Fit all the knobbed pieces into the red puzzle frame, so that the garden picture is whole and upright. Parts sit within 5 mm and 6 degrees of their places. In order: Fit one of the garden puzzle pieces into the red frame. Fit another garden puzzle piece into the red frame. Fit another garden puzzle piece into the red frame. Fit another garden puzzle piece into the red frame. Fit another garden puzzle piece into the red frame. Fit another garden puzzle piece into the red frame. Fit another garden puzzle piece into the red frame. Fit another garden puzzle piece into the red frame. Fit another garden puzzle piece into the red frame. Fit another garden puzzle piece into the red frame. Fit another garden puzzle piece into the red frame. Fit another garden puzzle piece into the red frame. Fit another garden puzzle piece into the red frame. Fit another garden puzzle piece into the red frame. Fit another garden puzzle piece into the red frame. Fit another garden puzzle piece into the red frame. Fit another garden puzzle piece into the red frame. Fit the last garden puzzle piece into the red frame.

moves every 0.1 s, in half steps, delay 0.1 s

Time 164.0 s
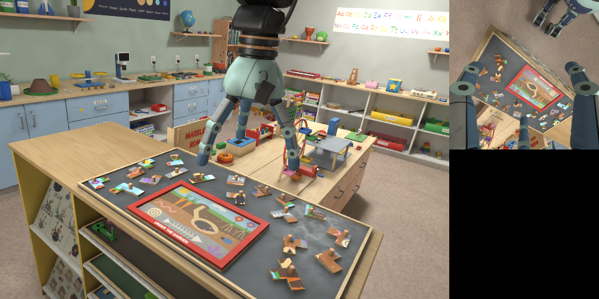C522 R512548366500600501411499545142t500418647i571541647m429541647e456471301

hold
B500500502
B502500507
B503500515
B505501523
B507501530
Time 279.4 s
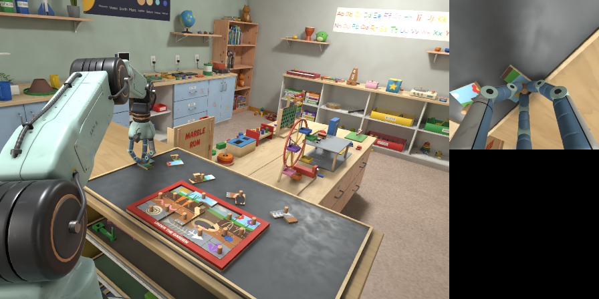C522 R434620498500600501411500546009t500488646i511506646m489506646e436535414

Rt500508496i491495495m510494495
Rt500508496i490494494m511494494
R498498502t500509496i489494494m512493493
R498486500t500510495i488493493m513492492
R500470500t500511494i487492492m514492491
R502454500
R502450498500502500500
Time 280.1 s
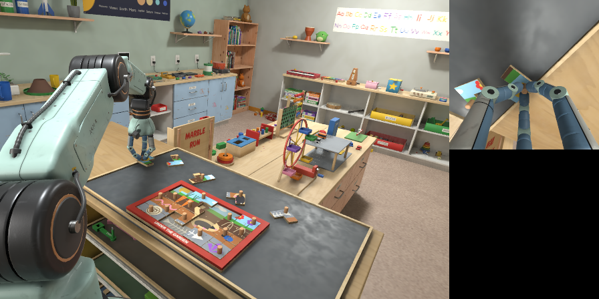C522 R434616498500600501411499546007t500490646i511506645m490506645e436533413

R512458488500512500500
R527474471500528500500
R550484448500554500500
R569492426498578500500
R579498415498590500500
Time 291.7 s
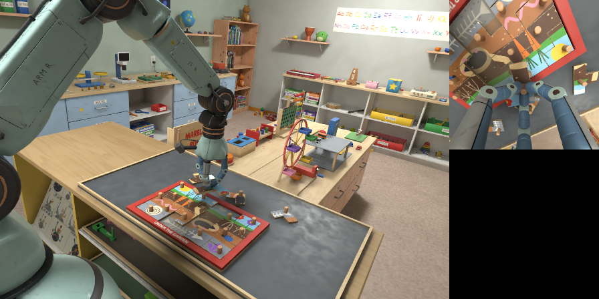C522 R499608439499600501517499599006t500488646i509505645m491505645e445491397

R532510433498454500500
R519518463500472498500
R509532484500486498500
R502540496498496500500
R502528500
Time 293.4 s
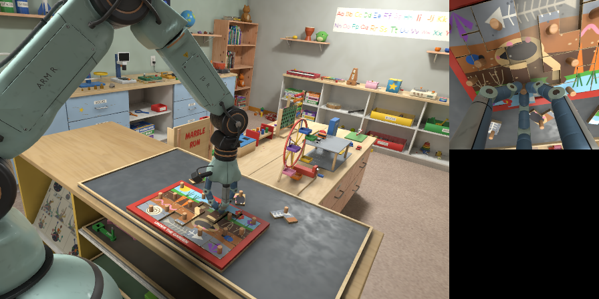C522 R507616425500600499481501598006t500488646i509505645m491505645e452493394

R500510500
R502512500500502500500
R502512500
R502508500500502500500
hold
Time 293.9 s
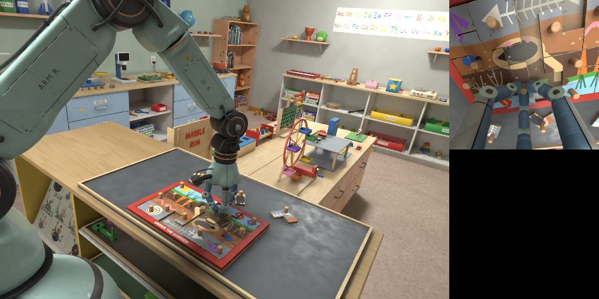C522 R507618425500600499482501598006t500488646i509505645m491505645e453494395

Ri485492491m513492493
hold
hold
R502496500
R500482500
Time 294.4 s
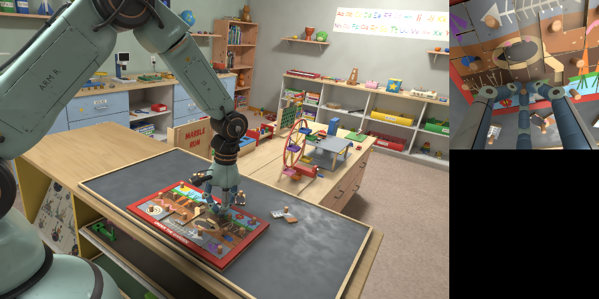C522 R507619425500600499482501598006t500488646i509505645m491505646e454495395

R500486500
R500494500
hold
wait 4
Rm514492491
R498498498502498498500
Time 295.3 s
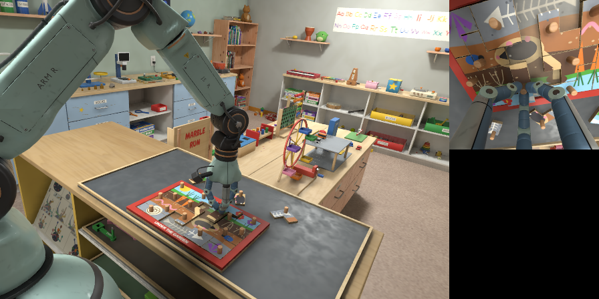C522 R507616425500600499482501598007t500488646i509506645m491505646e453494394

R498502498
R498506500502500498500
R500510500
R502510500
R502512500500502500500
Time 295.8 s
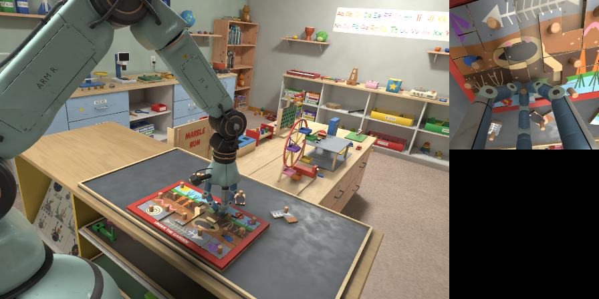C522 R507618424501600501482500598006t500488646i509505645m491505646e452493394

R502508500
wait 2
Rt500507496i491495495m509495495
R500500500t500501499i498499499m502499499
Rt500498500i501501500m499501500
Rt500496500i503502500m497502500
R500500500t500492500i508504500m492504500
R500496500t500488500i513507500m487507500
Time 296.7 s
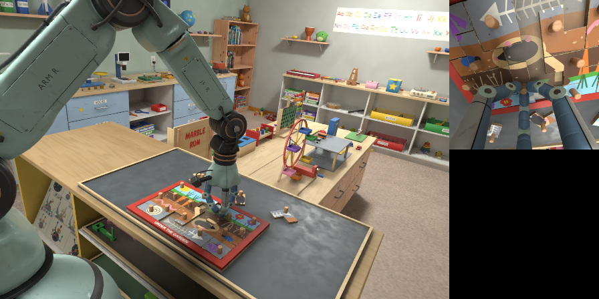C522 R507619424502600501483500599011t500485646i511507646m489506646e453494394

R500480500t500491501i510506501m490506501
R502464502i506503501
R509464514m498501501
R519474533
R538486565500498502500
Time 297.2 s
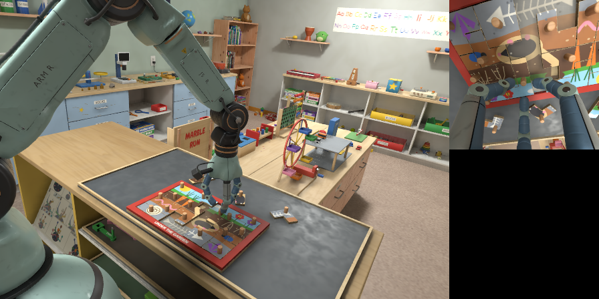C522 R508613426502600501483499598035t500474647i522512647m478513646e451492393

R553492590500496502500
R556498598500494502500
R553502594
R540506568500498500500
R525512541
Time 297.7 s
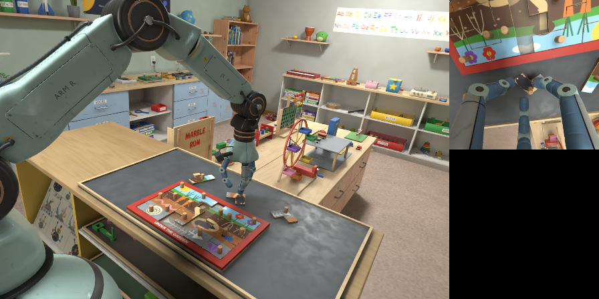C522 R521610448500600500480500598035t500474647i522512647m478513647e460506403

R511522516502498498500
R502526504
R500518500502500500500
hold
R500500500
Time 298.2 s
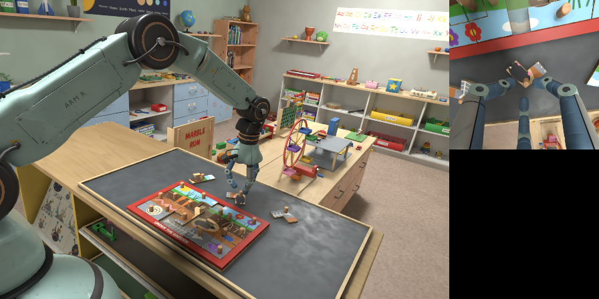C522 R524615454500600500478500598035t500474647i522512647m478513647e463513406

hold
hold
hold
R498514502t500512500i489494500m511494500
R494528504
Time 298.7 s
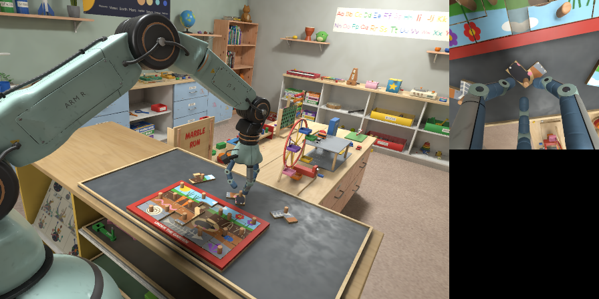C522 R524616454500600501479499598035t500474647i522512647m478513647e463512406

R496528502t500513500i489494500m511494500
R498518500t500504498i494497497m506497497
R500508500t500503500i497498500m503498500
Rt500505498i493496497m507496497
R500502500t500510496i488493494m512493494
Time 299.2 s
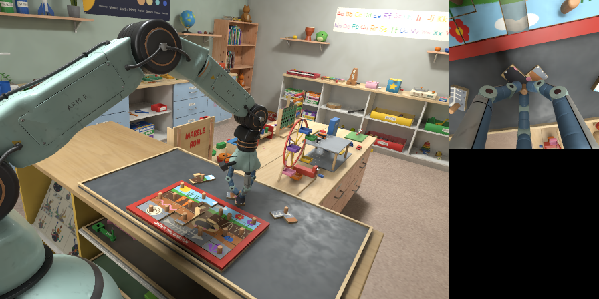C522 R523621454500600501479499598010t500487646i511506646m489507647e464515407

Rt500513493i483491489m517490489
R500500500t500511494i485492490m515491490
R500498500i486492491m514492491
R500484500i486492491m515492491
R500468500t500511494i485492491m516492490
R500456500i485492490
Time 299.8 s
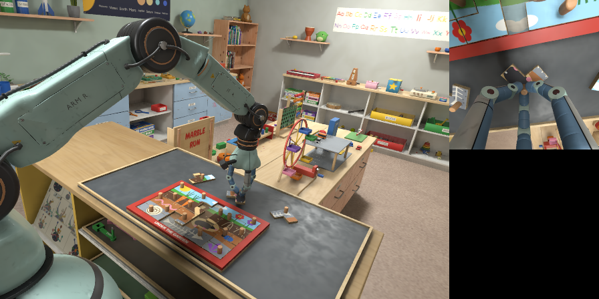C522 R523618454500600501479499598007t500489646i510505646m490506646e463514407

R498450498m516491490
R492458490500492500500
R481472477500480500500
R464486457500466500500
R448494438500452502500
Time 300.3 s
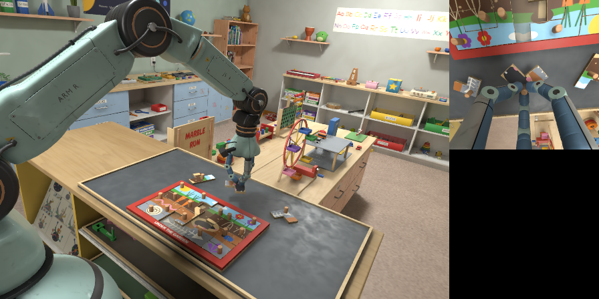C522 R520608451500600501469499595007t500489646i510505646m490506646e460506404

R437498426498442502500
R437500426498440500500
R435500424500438500500
R433500423500438500500
R439500430498444500500
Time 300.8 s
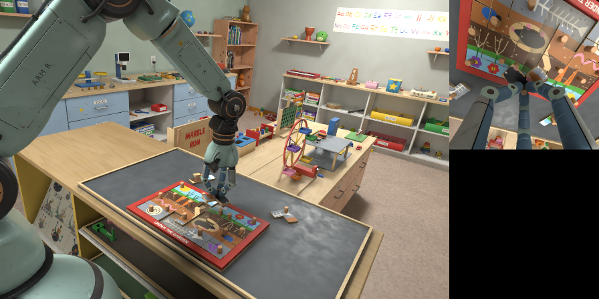C522 R503608430500600501424499565006t500489646i510505646m490506646e448491394

R446500436498448502500
R462508455498462502500
R477520473498478500500
R488532490500490500500
R496540498
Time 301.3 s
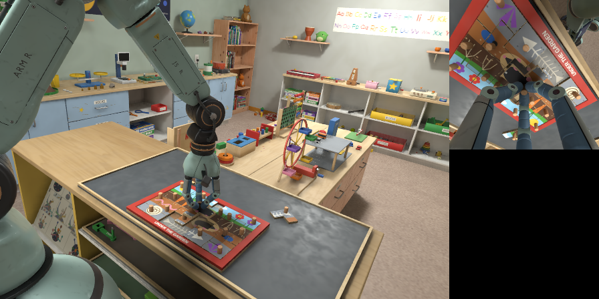C522 R492611417500600501406500534006t500489646i510505646m490506646e441484388

R500526500
R500510500
R500500500
hold
hold
hold
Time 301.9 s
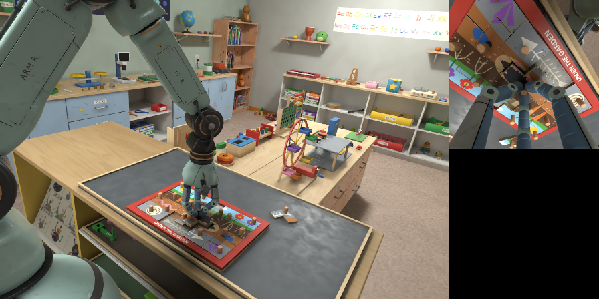C522 R492616417500600501406500533006t500489646i510505646m490506646e443486390

R500500500
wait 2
R500500498
R502502496500502498500
hold
R502504498
R502508500i484493491
R500510500
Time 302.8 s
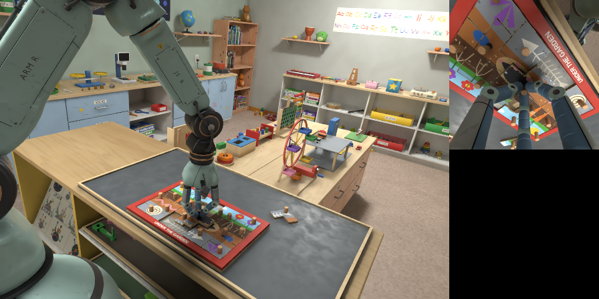C522 R492616417501600501406500534006t500489646i510505646m490506646e444486390

R500510500
R500512500
R500512500
hold
hold
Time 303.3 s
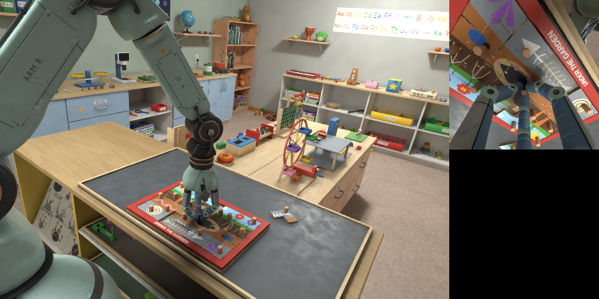C522 R493619417501600501406500534006t500489646i510506646m490506646e445488391

Rt500508496i489494494m512494493
R500500500t500502499i497498498m504498498
Rt500499500i501501500m499501500
Rt500497500i503502500m497502500
Rt500495500i504503500m495503500
R500496500t500486500i512507500m488507500
R500478500t500488500i510506500m490506500
R500462502500502500500t500492500m493504500
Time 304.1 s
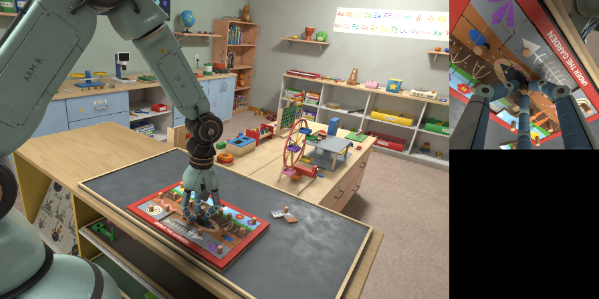C522 R493618417501600501406500534025t500479646i517510646m482510646e445487391

R500464512500510500500
R499474530500520500500
R500484560500536500500
R499492584500552502500
R498498596500560502500
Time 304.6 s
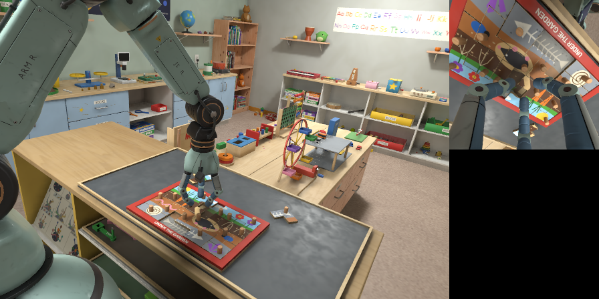C522 R492610426501600501415500553036t500474646i522513646m478513646e441486391

R500500604500566500500
R500500604500566500500
R500500604502566502500
R500500602502566500500
R498500600502566500500
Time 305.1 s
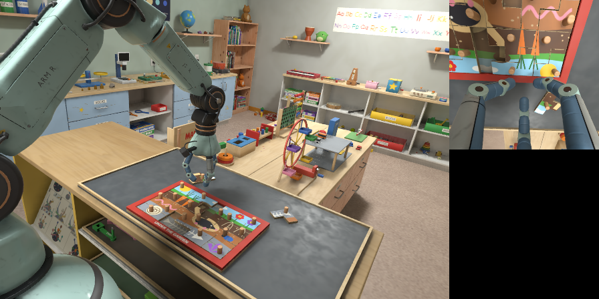C522 R492610454500600500462500592036t500474646i522513646m478513646e442495404

R498500598502564500500
R499500588502556500500
R500506564502540500500
R501512536502524500500
R501522516502512500500
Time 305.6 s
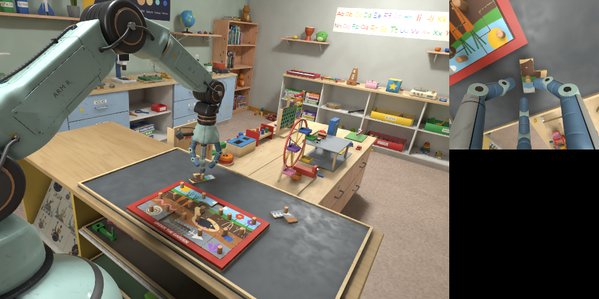C522 R491611476500600500509500600036t500474646i522513646m478513646e444507415

R500526504
R500518500
R500506500
hold
hold
hold
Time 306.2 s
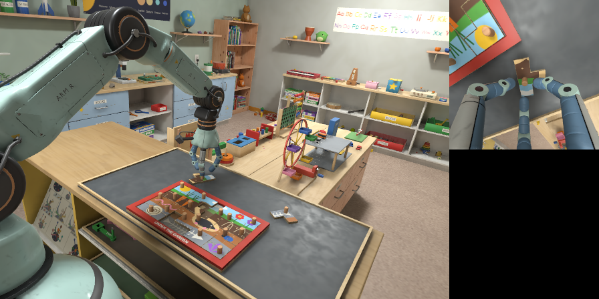C522 R491615478500600500513500599036t500474646i522513646m478513646e445510417

R496514500t500511500i491494500m510494500
R494528500
R496528500t500511500i491494500m510494500
R500518500t500501500i498499500m502499499
R500508500t500505498i493497497m507496497
